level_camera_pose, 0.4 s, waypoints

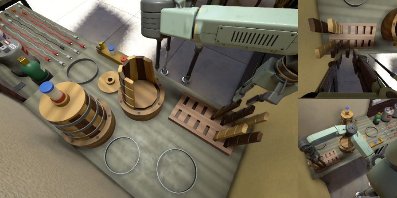R 310 422 216, -7 100 4, -83 -8 55, 30. Base. Camera 652, -1 89 45, 100 1 0
R577605304493600504417492555030 B500500500

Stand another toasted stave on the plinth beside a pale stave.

R576617304492600505418490557030
